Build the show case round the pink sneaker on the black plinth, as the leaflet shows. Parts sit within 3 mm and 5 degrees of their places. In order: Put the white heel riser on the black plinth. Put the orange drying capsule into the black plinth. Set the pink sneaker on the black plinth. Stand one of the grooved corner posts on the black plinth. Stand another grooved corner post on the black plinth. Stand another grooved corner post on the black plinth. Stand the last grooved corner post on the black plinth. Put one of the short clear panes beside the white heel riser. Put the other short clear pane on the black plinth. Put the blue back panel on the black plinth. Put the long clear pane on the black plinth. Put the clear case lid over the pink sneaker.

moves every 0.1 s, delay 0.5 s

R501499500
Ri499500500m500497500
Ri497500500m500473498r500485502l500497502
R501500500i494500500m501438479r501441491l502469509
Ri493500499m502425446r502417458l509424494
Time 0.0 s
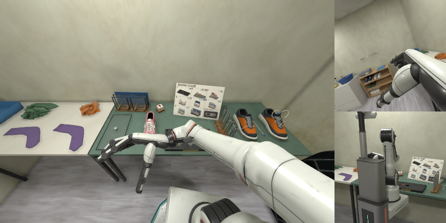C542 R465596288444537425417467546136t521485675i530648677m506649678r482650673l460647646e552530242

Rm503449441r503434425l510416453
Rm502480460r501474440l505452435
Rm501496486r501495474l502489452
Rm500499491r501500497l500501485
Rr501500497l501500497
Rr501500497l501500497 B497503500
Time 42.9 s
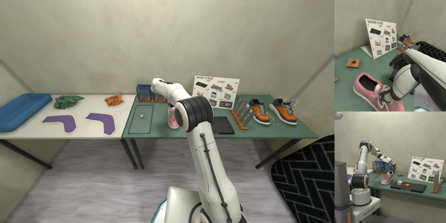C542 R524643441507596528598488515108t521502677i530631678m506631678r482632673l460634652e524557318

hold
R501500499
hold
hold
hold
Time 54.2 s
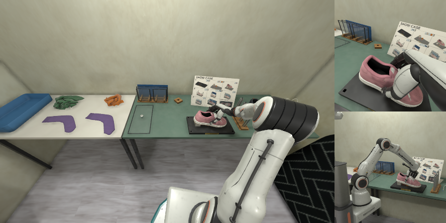C542 R591660414456589508497489599071t521518677i530609678m506611678r482614673l461613655e578549304

Rt500511499i500495499m500497499r500499500l500499500
Rt500499500i500501500m500501500r500501500l500501500
R500499499500501500500t500499500i500501500m500501500r500502500l500502500
Rt500499500i500502500m500502500r500502500l500503500
Rt500499500i500502500m500502500r500503500l500503500
Rt500496500i500506500m500505500r500505500l500505500
Rt500493500i500511500m500510500r500510500l500510500
Rt500490500i500515500m500514500r500514500l500513499
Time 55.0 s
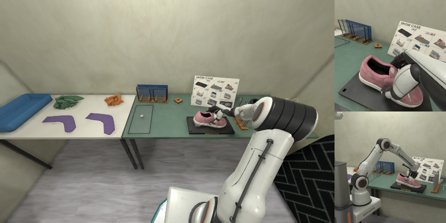C542 R591661414456589509497489599075t521515677i530610678m506612678r482614673l461614655e578550305

Rt500490500i500513500m500513500r500513500l500511498
Rt500494500r500506499l500506498
Rt500498500i500503500r500500499
Rr500499500
hold
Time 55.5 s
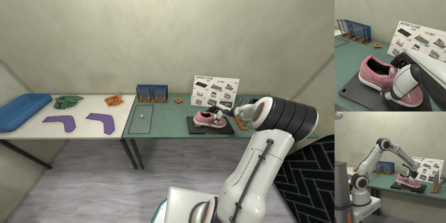C542 R591661414456589509498489599090t521509677i530620678m506621678r482624673l461625655e578549305

hold
R499493499
R499485499
R500476499
R500471499
R500467499
R499468499
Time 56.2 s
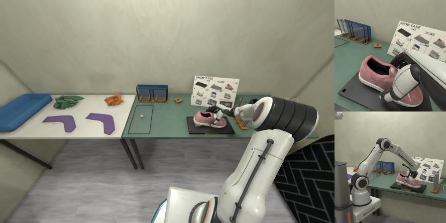C542 R591661414456589509498489599108t521502677i530631678m505631678r482632673l461632653e578549305

R499470500
R499474500
R500481499
R500487499
R500494499
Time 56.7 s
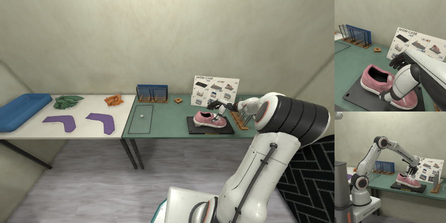C542 R591647414456590509498489599108t521502677i530631678m505631678r482632673l461632653e575545300

hold
hold
hold
hold
Rt500498500i499503500m500492498r500498500
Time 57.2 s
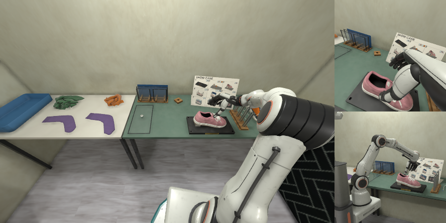C542 R591636414457590509498489599108t521502677i530631678m505631678r482632673l461632653e573542296

Rt500493500i496509500m500467488r500476496l501491503
Rt500487500i494511500m502439458r502438471l505455499
Rt500486499i493510499m503445438r503435443l510426469
Ri496508498m503472451r503460431l507441435
Rm501493478r501488461l503478442
Rm500498491r501498488l500499470
Rm500500494r500500497l500503491
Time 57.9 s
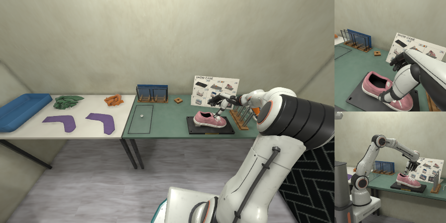C542 R591636414456590509498489599104t521496677i527638678m505605669r482613670l462624656e573542296

R499498499t500507501i499498501r500501494l500501494
R495496498500500502500t500513502i499492502
R490492496499500504500t500515501i500489502r500500497
R483487493498501508500t500512500i500487501
R477482492497501512500t500509500i500489500
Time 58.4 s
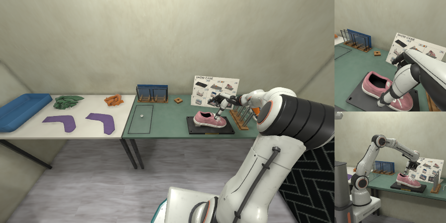C542 R591636414456590509498489599099t521485675i522648676m508561608r486556600l470554589e573542296

R474480491496501514500t500511500i500490500
R474481491495502514500t500512500i500490500
R476482491496502513500t500510500i500490500
R480484492497501511500t500509500i500490500
R486490494498500507500t500509500i500490500
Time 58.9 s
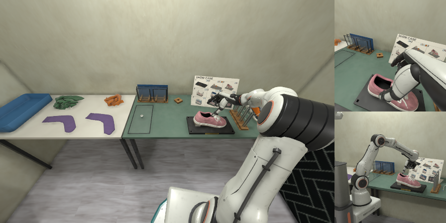C542 R585632412449585507500491600073t521503677i521633679m508562606r486557594l469555585e572541295

R492493496499500504500t500509500i500489500
R496496498t500509500i500488500
Rt500509500i500487500
Rt500510500i500488500
Rt500504500i500493500
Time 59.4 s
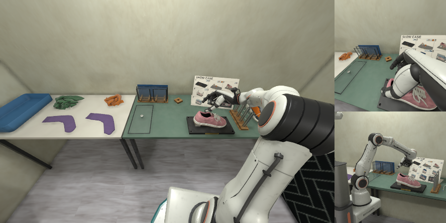C542 R572622408431572504504499600048t521519677i521616678m508562606r486557594l469555585e569538291

Rt500504500
Rt500503499i500495499m500500499
Ri499499499m500501500 B501495500
Rt500501500m500500501 B502486500
Ri500501500m500500501 B504476500
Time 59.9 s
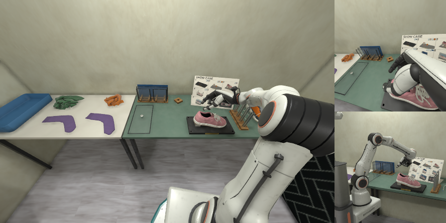C542 R570621407430571503504500600024t521534677i522598679m509562606r486557594l469555585e568538291

B506467500
B507459500
B508452500
B509446500
B511440500
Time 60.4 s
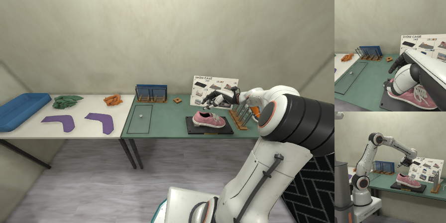C542 R570621407430571503504500600020t521537676i521596678m509562606r486557594l469555585e567538291

B511435500
B511433500
B511432500
B511434499
B511436499
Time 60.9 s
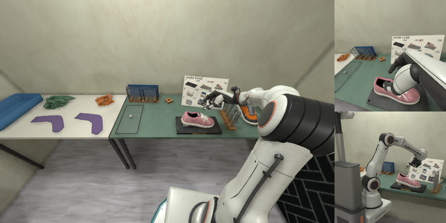C542 R570621407430571503504499600020t521537677i522595678m509562606r486557594l469555585e565538291

B511438500
B510443500
B509448500
B507457500
B506465500
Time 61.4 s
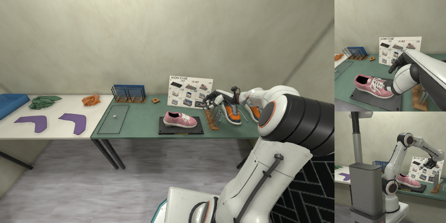C542 R570621407430571503504500600020t521537677i522595678m509562606r486557594l469555585e564538291

B505473500
B503482500
B501492500
hold
hold
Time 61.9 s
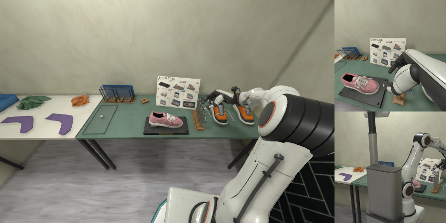C542 R570621407429571503504499600020t521537677i522595678m509562606r486557594l469555585e565538291

R500500499
hold
hold
hold
R498511499
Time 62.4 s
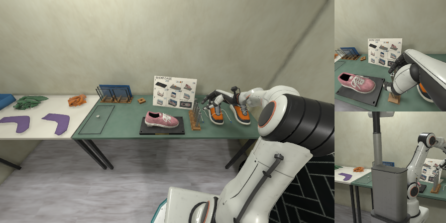C542 R570621407430571503504499600020t521537677i522595678m509562606r486557594l469555585e568538291

R496522500500499500500
R495524501
R496518500
R498509499500500500500
hold
R500499499
